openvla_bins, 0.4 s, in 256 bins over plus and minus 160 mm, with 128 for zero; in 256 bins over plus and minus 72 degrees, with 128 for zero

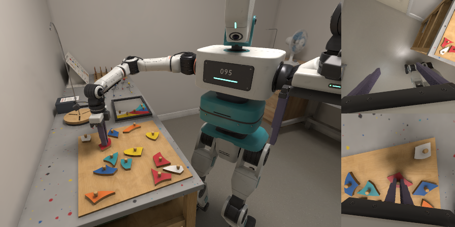R -319 136 914, 2 89 46, -6 -46 89, 13. L 300 79 409, 2 89 46, -78 -28 57, 128. Base. Camera 573, -2 -89 -46

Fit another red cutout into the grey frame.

127 90 119 128 134 131 0 128 128 128 128 128 128 255 128 128 128
